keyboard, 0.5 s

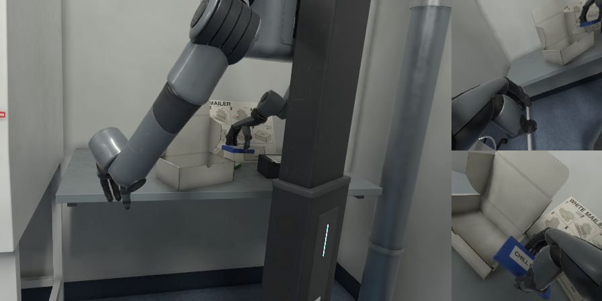R 72 302 1392, -6 100 -1, -76 -4 64, 53, tips 17 14 124, 27 84 125, 6 84 125, -16 84 122. L -228 345 880, 13 96 26, 47 17 -86, 28, tips 16 -25 124, 25 -68 125, 6 -69 125, -15 -69 121. Base. Camera 1224, 2 22 97, 100 -8 0

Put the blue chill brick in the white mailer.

R> a87 f7 s68 i3 e6 l6 x15 L> x1
